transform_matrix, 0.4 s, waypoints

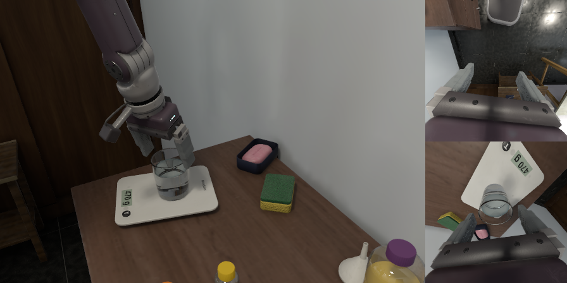R 233 -481 116, 19 -18 -96, 69 72 0, 93. L 413 -33 289, 0 0 -100, 0 100 0, 94. Camera -402 -450 509, 84 -17 -51, -23 -97 -6
right matrix: -0.698 0.690 0.192 0.233 0.665 0.724 -0.183 -0.481 -0.265 0.000 -0.964 0.116; gripper: 0.093
left matrix: -1.000 0.001 -0.002 0.413 0.001 1.000 0.002 -0.033 0.002 0.002 -1.000 0.289; gripper: 0.094

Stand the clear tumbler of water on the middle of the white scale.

right matrix: -0.698 0.690 0.190 0.227 0.667 0.724 -0.178 -0.475 -0.260 0.002 -0.966 0.153
left matrix: -1.000 0.001 0.000 0.413 0.001 1.000 0.001 -0.033 0.000 0.001 -1.000 0.289
